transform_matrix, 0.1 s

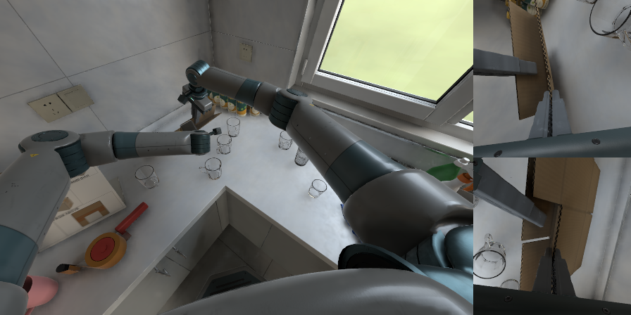R 818 14 193, 28 19 -94, 77 54 34, 3. L 758 47 166, 83 16 -54, -47 -33 -82, 3. Base. Head -14 50. Camera 133 -18 703, 62 -15 -77, -24 -97 0
right matrix: -0.574 0.769 0.281 0.818 0.819 0.540 0.195 0.014 -0.002 0.342 -0.940 0.193; gripper: 0.003
left matrix: 0.313 -0.468 0.827 0.758 -0.929 -0.331 0.164 0.047 0.196 -0.820 -0.538 0.166; gripper: 0.003
base: 0.000 0.000 0.000
head: -0.243 0.872

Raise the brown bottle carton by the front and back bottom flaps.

right matrix: -0.574 0.770 0.278 0.823 0.819 0.540 0.195 0.021 -0.001 0.340 -0.941 0.234; gripper: 0.000
left matrix: 0.310 -0.460 0.832 0.751 -0.931 -0.325 0.167 0.038 0.194 -0.826 -0.529 0.180; gripper: 0.000
